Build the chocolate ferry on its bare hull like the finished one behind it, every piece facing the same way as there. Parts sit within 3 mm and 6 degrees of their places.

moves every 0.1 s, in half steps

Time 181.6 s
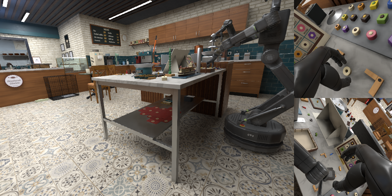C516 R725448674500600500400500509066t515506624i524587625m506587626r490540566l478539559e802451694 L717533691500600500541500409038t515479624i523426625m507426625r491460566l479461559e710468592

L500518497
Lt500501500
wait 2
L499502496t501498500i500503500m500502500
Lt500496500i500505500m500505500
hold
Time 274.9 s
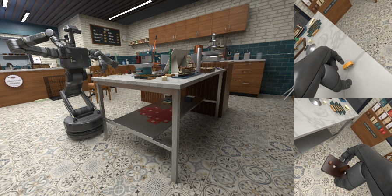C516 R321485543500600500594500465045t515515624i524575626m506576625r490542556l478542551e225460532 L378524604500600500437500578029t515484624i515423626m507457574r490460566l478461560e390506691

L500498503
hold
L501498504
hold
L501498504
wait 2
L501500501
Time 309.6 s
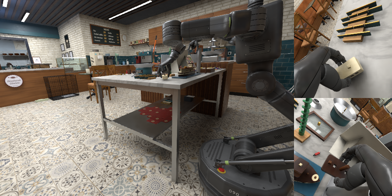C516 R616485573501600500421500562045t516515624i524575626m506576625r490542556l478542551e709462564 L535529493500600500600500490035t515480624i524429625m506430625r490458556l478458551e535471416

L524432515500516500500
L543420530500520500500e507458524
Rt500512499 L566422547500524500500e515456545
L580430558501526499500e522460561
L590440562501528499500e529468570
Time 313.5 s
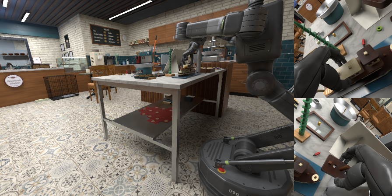C516 R615485573501600500421500562045t515515625i524575626m506576625r490542556l478542551e709462564 L592512537499600500576501435041t515483625i524427626m506427626r490458556l478458551e560461458

L497442492500506500500t500503500r500501504e496462490
L477432469500514500500t500501500l501502505
L454428444500520500500r500501507l501501504
L430448418500526500500
R497498494 L417470402500528500500r500500504l501502503
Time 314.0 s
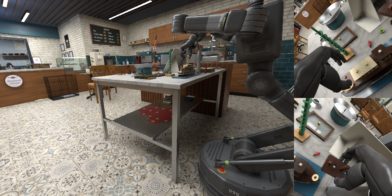C516 R616485573500600500421500562045t515515625i524575626m506576625r490542556l478542551e709462564 L584497527499600501567501426048t515485625i524422626m506422626r491460563l479460555e550454446

R491502486 L411488394499528499500l500501503e417510367
R483506472 L412494395499528499500r500500502e430514360
R468514450500502500500e472492509 L414494397500528500500e446518355
R455520429501504501500 L414494397500528500500l500500501e458524351
R442526410 L414494397499528499500e474524352
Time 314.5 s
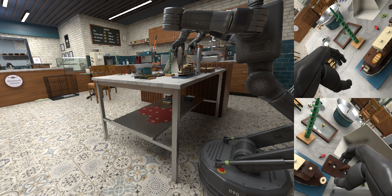C516 R610488565500600500422500563045t515515625i524575626m506576625r490542556l478542551e703461565 L562495501499600501547501412048t515485625i524422626m506422626r491460566l479461559e535458410

R433532399500502500500 L415498401499526499500e488524360
R429532398500504500500 L427506415500524500500
R434534402 L444518434500520500500
R448540419e411500503 L465524458499514501500
R462544441499502501500e432506498 L484526479
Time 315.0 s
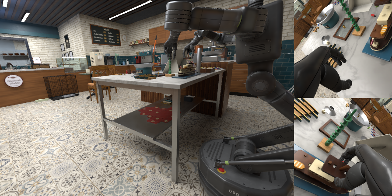C516 R594497541500600501423499564045t515515625i524575626m506576625r490542556l478542551e680460567 L546498482500600501529501404048t515485625i524422626m506422626r491460566l479461559e535464383

R481542468e465510499 L498516493
R494534486
R501516499 L503498500500500500500
L503498500
hold
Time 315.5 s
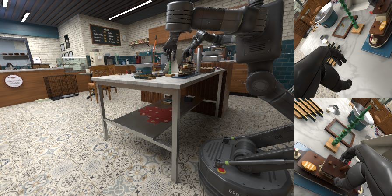C516 R591504537500600500424500565045t515515625i524575626m506576625r490542556l478542551e675462567 L546501481500600500528500404048t515485625i524422626m506422626r491460566l479461559e535465382

hold
hold
hold
L503496500
R501498501
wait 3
R504500499501500501500
R504504499
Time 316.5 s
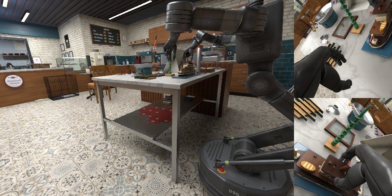C516 R591505537499600501424499565045t515515625i524575626m506576625r490542556l478542551e675462567 L546500481500600500529500404048t515485625i524422626m506422626r491460566l479461559e535465382

R506508497500502503500 L503498500
R504508499
R504508499
R501508499
R501508499
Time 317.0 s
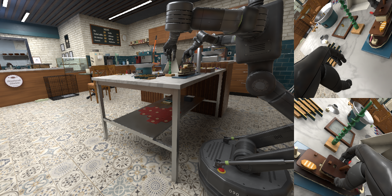C516 R592507537498600500425498566045t515515625i524575626m506576625r490542556l478542551e676463567 L546500482500600500529500404048t515485625i524422626m506422626r491460566l479461559e535465382

R501508499
R501508499
R501506499
hold
hold
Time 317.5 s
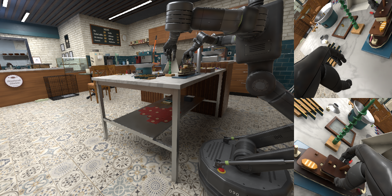C516 R592509537498600500425498566045t515515625i524575626m506576625r490542556l478542551e676464567 L546500482500600500529500404048t515485625i524422626m506422626r491460566l479461559e535465382

R501498499t500511498m500496499
Rt500505500i500497500m500498500
Rt500499500i500501500m500501500
R501496499
R501488499t500499500i500502500m500502500
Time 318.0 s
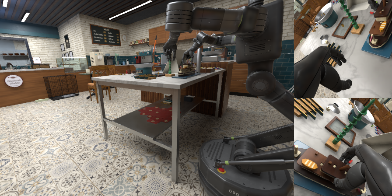C516 R592509537498600500425499566049t515513625i524577626m506577625r490542556l478542551e676464567 L546500482500600500529500404048t515485625i524422626m506422626r491460566l479461559e535465382

R501476499t500498500i500502500m500502500
R501458501t500496500i500504500m500504500
R502442510i500506500m500505500r500500503l500499504
R502434541499502499500t500498500m500504500r500499503l500499503
R501436576r500498507l501498506
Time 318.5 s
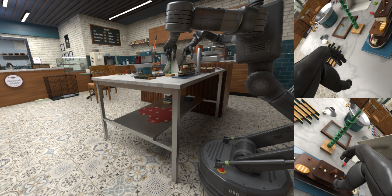C516 R592497542499600500425499566058t515510625i524583626m506583625r490542559l478541554e677460567 L546500481500600500529500404048t515485625i524422626m506422626r491460566l479461559e535465382

R502458610497502497500r500499504l500499503
R502480627t500501500l500500503e540500499
R502496636497502497500r500500502l500500502e534502500
R503498634497502497500
R513504633r500500502
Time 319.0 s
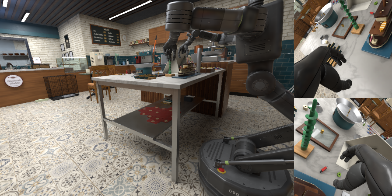C516 R591493574502600497426503567058t515510625i524583626m506583625r490541564l478539558e686460567 L546500482500600500529500404048t515485625i524422626m506422626r491460566l479461559e535465382

R522510630500502497500r500500502l501500501
R537516628500502497500
R550522618499502499500
R565528611499502499500
R578534601497502497500e538510495
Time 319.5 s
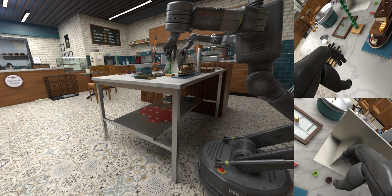C516 R602499604504600495427506568058t515510625i524583626m506583625r490541565l479539559e691464567 L546500482500600500529500404048t515485625i524422626m506422626r491460566l479461559e535465382

R588540591499502496500
R597544581
R601548574500502497500
R606548569497502497500
R601548565497502497500
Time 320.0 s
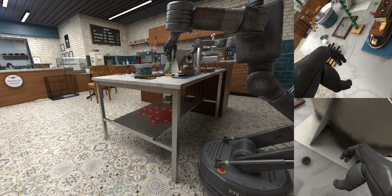C516 R626511625507599492428510569058t515510625i524583626m506583625r490541565l479539559e702468566 L546500482500600500529500404048t515485625i524422626m506422626r491460566l479461559e535465382

R597548561499502496500
R581550551
R561548537499502499500
R534542522
R516532510
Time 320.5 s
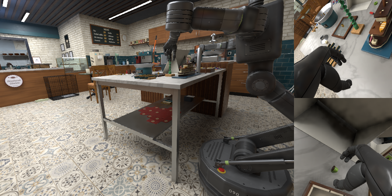C516 R642523636508599491429512570058t515510625i524583626m506583625r490541565l479539559e706472565 L546500482500600500529500404048t515485625i524422626m506422626r491460566l479461559e535465382

R503516500501500499500
hold
hold
L500498497
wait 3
R499496496
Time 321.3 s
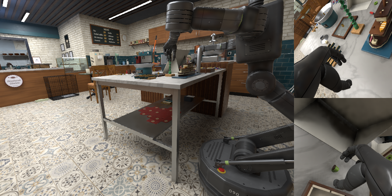C516 R642525636509599491429512570058t515510625i524583626m506583625r490541565l479539559e706472565 L546500482500600500529500404048t515485625i524422626m506422626r491460566l479461559e535465382

hold
hold
hold
R501508496t500505500i500495500m500495500
R503522494500502500500e504498499
R503534494i500495500m500495500
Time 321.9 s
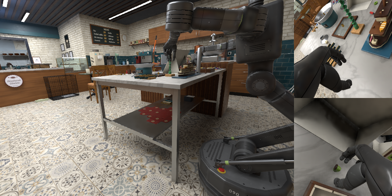C516 R642528635509599491430512570050t515514625i524579626m506579625r490541565l479539559e706472565 L546500482500600500529500404048t515485625i524422626m506422626r491460566l479461559e535465382

R501534496t500504500i500494500m500495500
R501530496t500504500i500494500m500495500
R500520497t500504500i500494500m500495500
Rt500504500i500494500m500495500
R500500497t500505500i500494500m500495500
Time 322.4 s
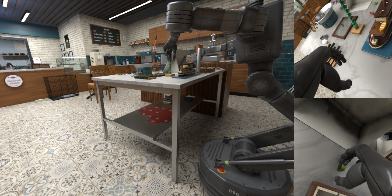C516 R642534635508599491430512570036t515520625i524570626m506571625r490541565l479539559e706474565 L546500482500600500529500404048t515485625i524422626m506422626r491460566l479461559e535465382

Rt500505500i500493500m500495500
Rt500505500i500493500m500495500
Rt500505500i499493500m500495500
Rt500505500i499493500m500495500
Rt500506500i500493500m500495500
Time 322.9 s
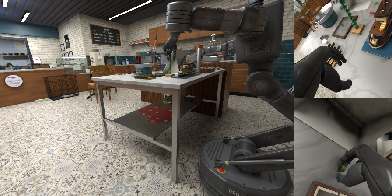C516 R642534635508599491430512570019t515527625i524560626m506563626r490541565l479539559e706474565 L546500482500600500529500404048t515485625i524422626m506422626r491460566l479461559e535465382

Rt500506500i500493500m500495500
Rt500505500i500492499m500495500
Rt500501500i500496499m500495500
Rt500503500i500496499m500499500
Rt501508498i499496499m500499499
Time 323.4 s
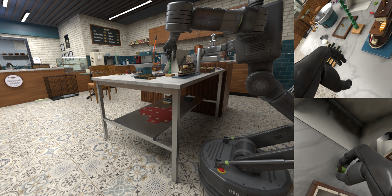C516 R642534635509599491430512570012t515530625i525554626m506558626r490541565l479539559e706474565 L546500482500600500529500404048t515485625i524422626m506422626r491460566l479461559e535465382

Rt501513496i498494498m500497498r500500498l500500498
Rt502515495i498493497m500495497r500500497
Rl501500497
Rm500494497r500500497
Rr500500497l501501498
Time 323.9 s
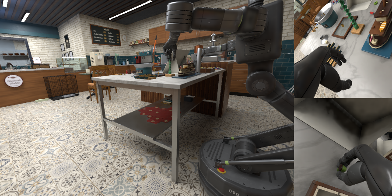C516 R642534635509599491430512570009t515532624i524554626m506559625r490541562l479540556e706474565 L546500482500600500529500404048t515485625i524422626m506422626r491460566l479461559e535465382

R500490497t501512497l500500498
R500482497r500500497l500500498
R499468499
R497454497r499501497l500501498
R488436486
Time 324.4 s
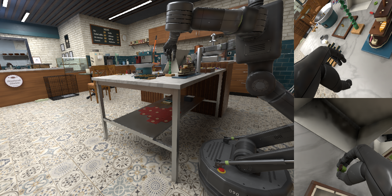C516 R642528635509599491430512570009t515532625i524554626m506559625r490541558l479540553e707473565 L546500482500600500529500404048t515485625i524422626m506422626r491460566l479461559e535465382

R476418473500498500500
R456408460500496500500r500501499l500501498
R440410447500494500500
R430414437500494500500
R428416430500496500500t502513497r500501499e477476506
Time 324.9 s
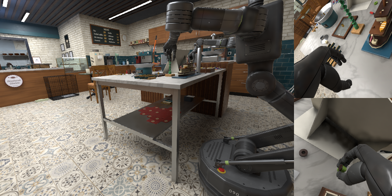C516 R629507623509599492428512568009t515532625i524554626m506559625r490542556l478542551e706468565 L546500482500600500529500404048t515485625i524422626m506422626r491460566l479461559e535465382

R432416426500496500500e479472505
R439416419500496500500
R452418417500496500500
R459414410500494500500
R472414406
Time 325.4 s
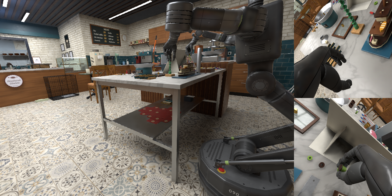C516 R617487603509599493425512565009t515532625i524554626m506559625r490543556l478542551e701462566 L546500482500600500529500404048t515485625i524422626m506422626r491460566l479461559e535465382

R483416403499496499500
R490420401499496499500
R496422401500494500500e494468497
R499434409
R500452419499496501500
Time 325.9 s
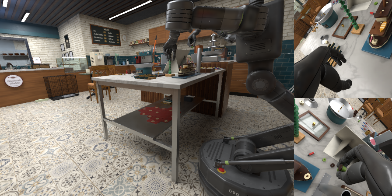C516 R615469580509599493423511563009t515532625i524554626m506559625r490543556l478542551e700455565 L546500482500600500529500404048t515485625i524422626m506422626r491460566l479461559e535464382

R499482441
R500504466
R500514486
R503510494499500499500
hold
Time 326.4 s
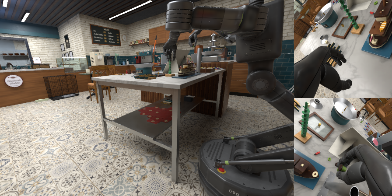C516 R615469573509599492422512562009t515532625i524554626m506559625r490543556l478542551e700455565 L546500482500600500529500404048t515485625i524422626m506422626r491460566l479461559e535464382

hold
hold
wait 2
Rt503513496i498494498
R500498500
hold
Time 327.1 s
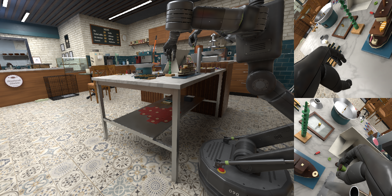C516 R615470574510599492422512562009t516533625i524555626m506559625r490543556l478542551e700455565 L546500482500600500529500404048t515485625i524422626m506422626r491460566l479461559e535464382

hold
hold
hold
B499503497
Rt500512496i498492497 B498508491
B496514485
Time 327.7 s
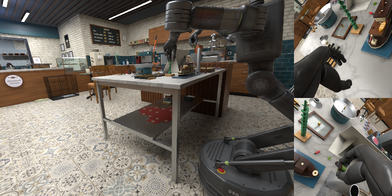C516 R617470573509599492423512563009t516533625i524555626m506559625r490543556l478542551e700455564 L546500482500600500527500404048t515485625i524422626m506422626r491460566l479461559e534464382

B494519479
B493525473
B492530466
B491535461
B489540455
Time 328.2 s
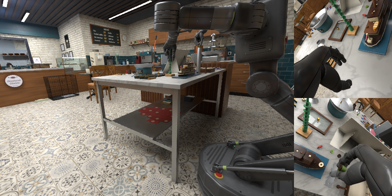C516 R627470562508599491431512572009t515532625i524554626m506559625r490543556l478542551e708455545 L546500480500600500515500401048t515485625i524422626m506422626r491460566l479461559e523464383

B488545450
B487550444
B487554440
B486557437
B485561432
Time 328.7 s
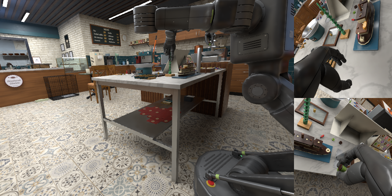C516 R642470541506599489448512585009t515532625i524554626m506559625r490543556l478542551e717455508 L545500478500600500494500400048t515485625i524422626m506422626r491460566l479461559e503464387

B485563429
B485567425
B484569424
B483572422
B483573419
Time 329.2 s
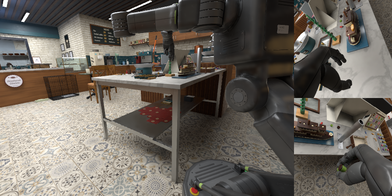C516 R654470509503599488474512596009t515532625i524554626m506559625r490543556l478542551e718455458 L544500475500600500467500406048t515485625i524422626m506422626r491460566l479461559e479464399

B484574418
B484574417
B483574419
B483575417
B483573419
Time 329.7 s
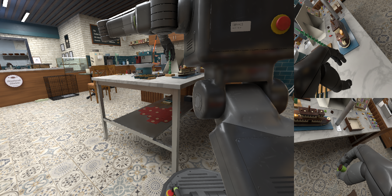C516 R656469472499599488504512599009t515532625i524554626m506559625r490543556l478542551e702455404 L541500473500600500440500420048t515485625i524422626m506422626r491460566l479461559e456464421

B484571421
B484570423
B484569424
B484566427
B485562430
